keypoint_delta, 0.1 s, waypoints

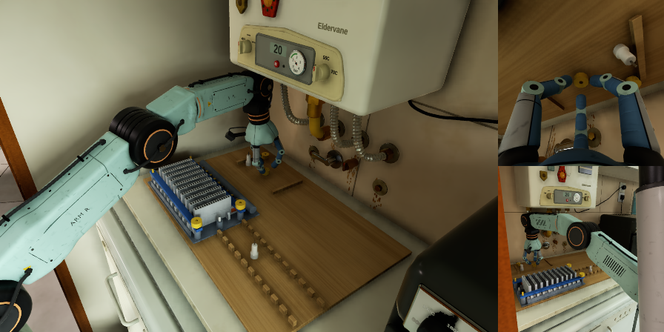R 56 536 869, 15 99 3, 44 -9 89, 32, tips 0 -24 147, 21 12 146, -20 12 147. Base. Camera 580, 1 53 85, 100 -1 0

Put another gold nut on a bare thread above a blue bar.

R500508500502500504498500496t500499500i501500500m500500500 B500500500
